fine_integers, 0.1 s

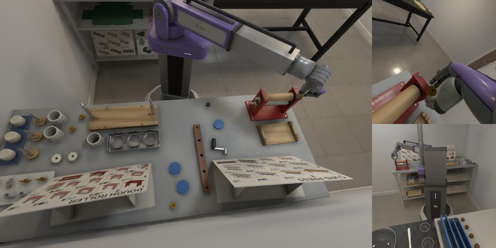R 311 703 1037, 0 0 -100, -58 81 0, 29, tips 15 25 122, 23 70 123, 6 70 123, -8 31 78, -18 32 70. Base. Camera 903 176 1705, -44 -1 -90, -16 98 7
31102,70325,103658,-9574,29873,43,2937,1518,2527,12180,2328,6963,12260,620,6964,12259,-846,3129,7819,-1807,3211,7025,0,0,0

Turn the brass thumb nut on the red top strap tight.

31099,70326,103668,-10612,29525,33,2659,1518,2826,12181,2328,6913,12260,620,6714,12259,-845,3111,7754,-1767,3244,7075,1,0,0
